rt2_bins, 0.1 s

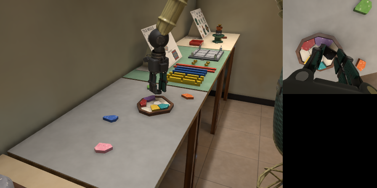R 643 -239 74, 0 0 -100, -65 -76 0, 38. Camera 356 755 517, 32 -85 -42, -94 -34 -1

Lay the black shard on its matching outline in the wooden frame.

0 129 133 125 129 128 152 179
